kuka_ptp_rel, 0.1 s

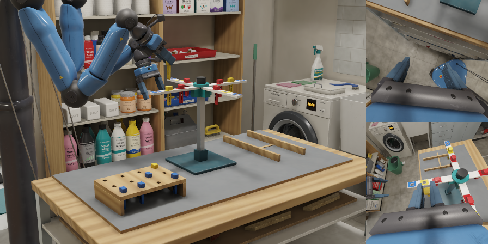R joints -4 17 132 30 -106 161, 536 -76 382, 54 52 -66, 69 -72 0, 19. L joints 4 -8 135 11 -105 143, 422 196 197, 36 -16 -92, -60 -80 -9, 84. Torso joints 825. Base. Camera 843 -1802 612, -14 96 -26, 99 15 0

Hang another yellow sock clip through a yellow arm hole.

R: PTP_REL {A1 -2.05, A2 1.02, A3 -1.91, A4 -1.65, A5 1.58, A6 0.38}
R: GRIP(8.9)
L: PTP_REL {A1 -0.06, A2 -0.02, A3 0.04, A4 -0.03, A5 0.00, A6 0.04}
